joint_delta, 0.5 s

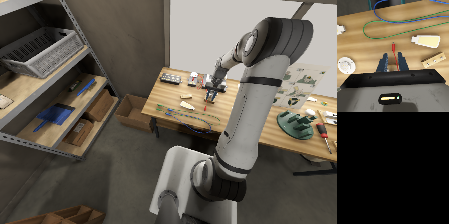R joints -6 35 102 1 60 6, 537 50 110, -28 -1 -96, 3 100 -2, 26. Torso joints 470. Base. Camera -10 171 707, 51 16 -85, 30 -95 0

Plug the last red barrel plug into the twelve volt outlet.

R504522497511505486500 B500500500
